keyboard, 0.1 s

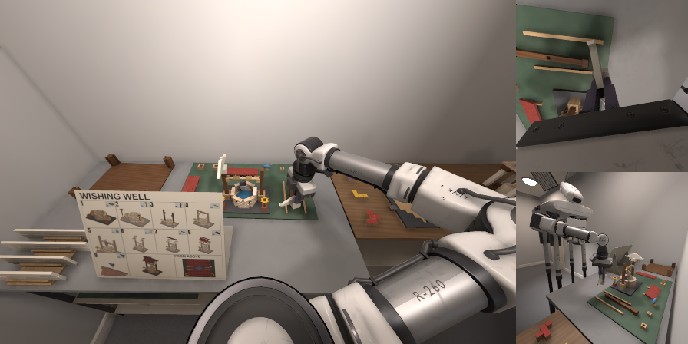R 143 518 390, -1 100 0, 30 0 -95, 10. Base. Camera 642, 0 70 72, 100 0 0

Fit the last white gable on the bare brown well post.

> a8 r17 w5 q7 x9
